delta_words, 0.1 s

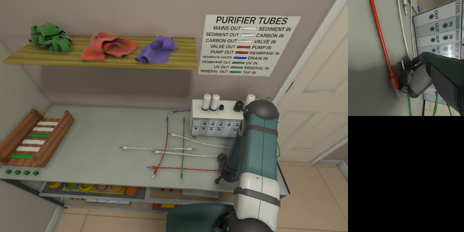R 324 910 429, 50 85 16, -27 -2 96, 4, tips 18 33 106, 19 60 107, 6 44 64. Base. Head 2 48. Camera 1710, 0 74 67, 100 0 0

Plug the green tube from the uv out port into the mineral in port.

R left 1 down 3 near 1 tipnear 2 cw 12 tipleft 12 open 1t500500500i500501501m500500500
